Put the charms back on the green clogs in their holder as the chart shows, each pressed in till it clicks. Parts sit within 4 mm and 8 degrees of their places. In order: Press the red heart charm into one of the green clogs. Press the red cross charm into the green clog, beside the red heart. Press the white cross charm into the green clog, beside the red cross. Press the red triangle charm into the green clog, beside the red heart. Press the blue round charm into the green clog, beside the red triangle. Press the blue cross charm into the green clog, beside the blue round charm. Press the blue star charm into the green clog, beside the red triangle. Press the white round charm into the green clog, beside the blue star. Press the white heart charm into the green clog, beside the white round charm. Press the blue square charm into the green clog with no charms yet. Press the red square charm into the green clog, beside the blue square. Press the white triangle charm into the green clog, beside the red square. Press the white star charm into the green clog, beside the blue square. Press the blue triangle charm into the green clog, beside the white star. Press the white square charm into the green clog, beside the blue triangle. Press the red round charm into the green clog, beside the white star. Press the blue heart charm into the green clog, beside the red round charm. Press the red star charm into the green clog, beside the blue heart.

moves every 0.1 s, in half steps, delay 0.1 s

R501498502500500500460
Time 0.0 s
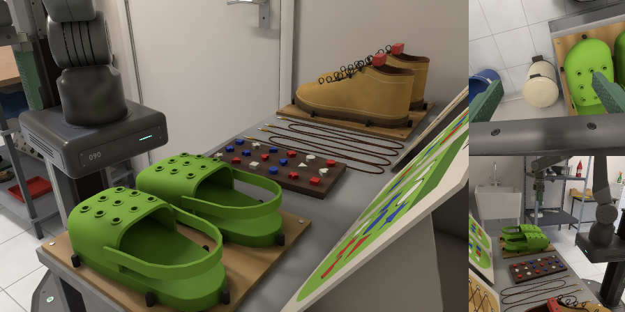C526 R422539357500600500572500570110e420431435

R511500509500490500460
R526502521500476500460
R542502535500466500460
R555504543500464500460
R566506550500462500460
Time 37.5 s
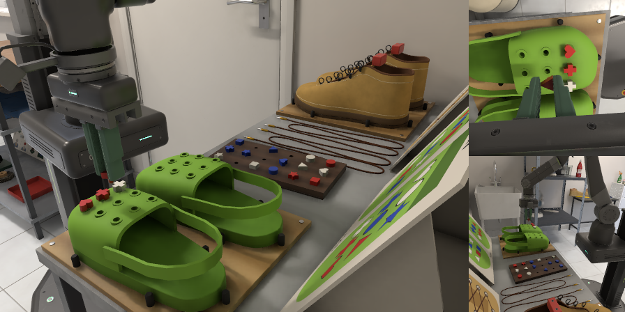C526 R453561357501600500420500560015e437439422

R487514480
R495504496
R499498503498502501500
hold
hold
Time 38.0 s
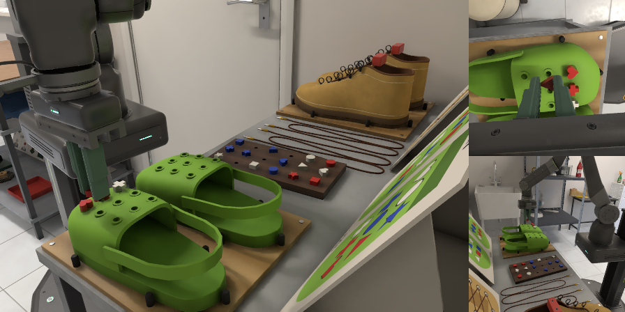C526 R451563354500600500421500561015e437441420

hold
hold
hold
hold
R501498504
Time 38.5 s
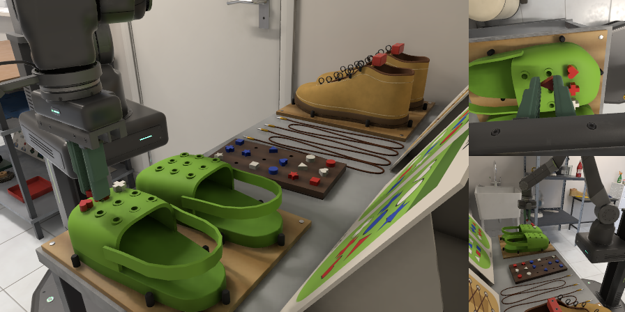C526 R452563354500600500421500561015e437441420

hold
hold
hold
R498514501
R500528500
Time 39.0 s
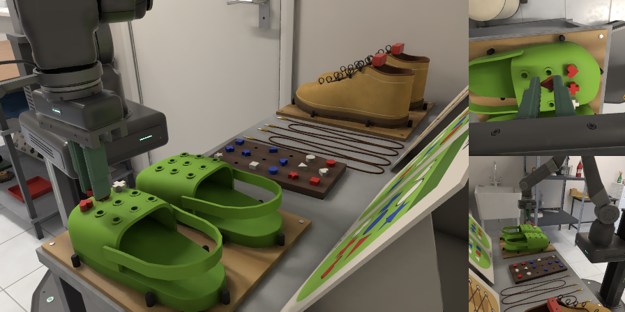C526 R452564354500600500421500561015e437441419

R501532502
R499526503
R499522503
R499518503
R499516503
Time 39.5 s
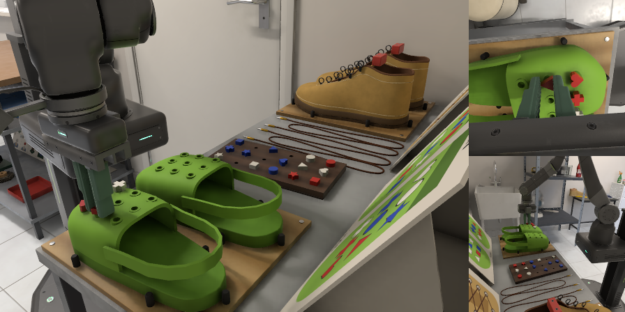C526 R452570354500600499421500561015e439443416

R499514503
R499504503
R499494503
R499492503
hold
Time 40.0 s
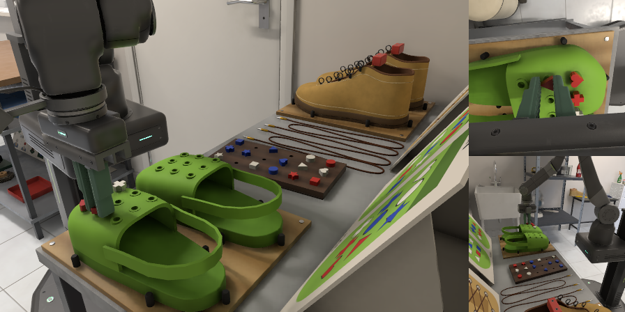C526 R452570354500600500421500561015e439443416

hold
hold
R499500503
R499504503500500500510
R499502503500500500505
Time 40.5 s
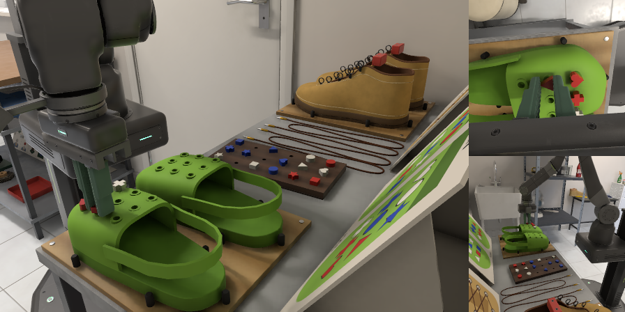C526 R452570354500600500421500561015e439443416

hold
hold
hold
hold
hold
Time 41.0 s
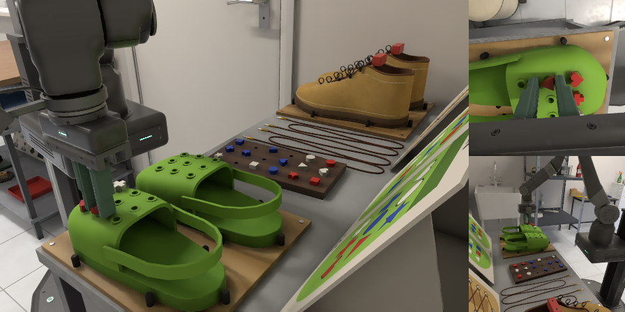C526 R452570354500600500421500561020e439443416

R498488501
R503476505
R522468522500498500500
R542470542500498500508
R562476557500498500500
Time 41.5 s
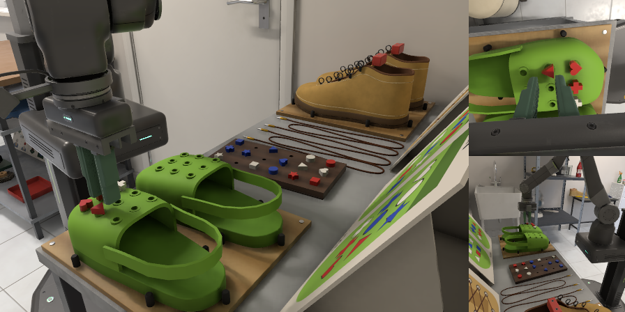C526 R456565358500600500420500560020e439440422

R571484568500498500500
R576490572500496500500
R576496572
R576500572502498499500
R575504570502498499500
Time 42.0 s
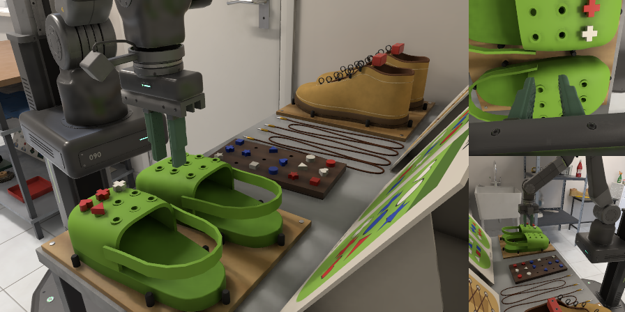C526 R477563377499600499419500558028e446437433

R575508570
R575512570501498497500
R574518571501496497500
R574522571
R574528568500498500500
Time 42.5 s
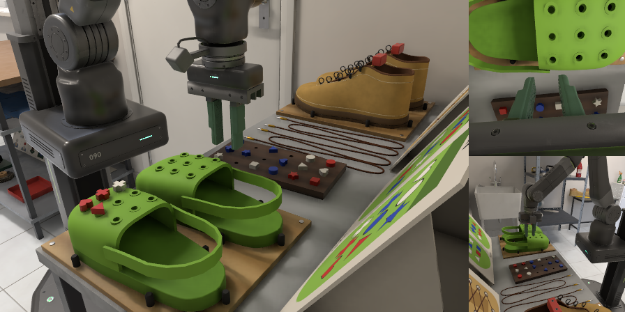C526 R497567396500600500417500556028e456439441

R569536565500498500500
R562544557502498499500
R552552550502498499500
R535552534
R518544519501498497500
